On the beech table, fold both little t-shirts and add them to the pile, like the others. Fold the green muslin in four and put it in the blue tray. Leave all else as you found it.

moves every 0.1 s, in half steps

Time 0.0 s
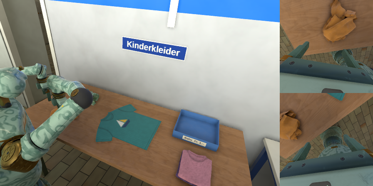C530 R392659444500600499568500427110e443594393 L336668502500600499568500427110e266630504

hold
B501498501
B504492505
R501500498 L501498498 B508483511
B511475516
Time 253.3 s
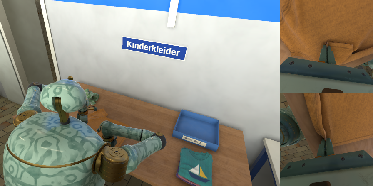C530 R464713423503600508541492591004e534662402 L410711474500600500529500404003e342632470

R503470502 L503468509500490500500
R504474508494500501500 L504474512500490500500
R508476513493500503500 L503482517500488500500
R509478516492500504500 L504486519500484500500
R512480518492500504500e505494496 L506490523500482500500
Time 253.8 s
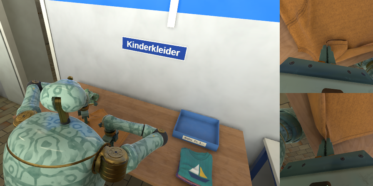C530 R466706426501600502541498591004e535656403 L411705478500600500540500408003e342628470

R512484521492500504500 L506492523500482500500
R512488521491500503500 L506494523500482500500
R511494520491500503500 L505498521500484500500
R509502518489500505500 L505502518501484498500
R509510518489500505500 L504508515501486498500
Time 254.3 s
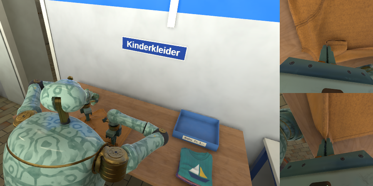C530 R469704431497600493541508591004e536656403 L412704485500600500554500416003e345628470

R507514517489500505500 L503512514500488500500
R507518517489500505500 L502516511500488500500
R507520515492500504500 L502518508500490500500
R505518511496500502500 L501518503e508502503
R503516507 L498518499
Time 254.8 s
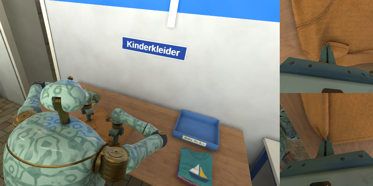C530 R471709436493599484540517590004e534659402 L413709487500600499561500421003e347629471

R502514504 L499514497
hold
hold
hold
hold
R501498503504500498522 L497500501500500500523
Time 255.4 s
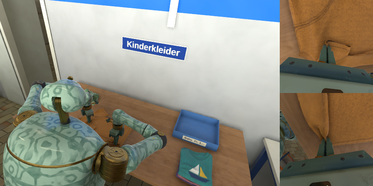C530 R471711436493599485540517590004e534661402 L413711487500600500561500421003e347630472

R503498507508500496500 L496500502
R504498508511500495500 L495500504
R506498512511500495500 L493498507
R509498518511500495500 L489498512
R512498525513500495500e498508499 L483498517
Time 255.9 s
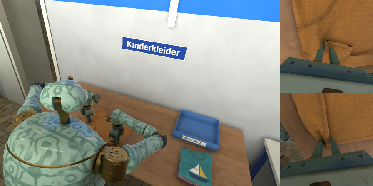C530 R473711440497600493541507591026e534660402 L411711489500600500561500421026e346630471

R513498531511500495500e496510499 L481498521
R515498535508500496500 L485494521
R516486533 L494484520500506500500
R517472531503500499500 L501470520502514501500
R517452531 L507448522502526501500
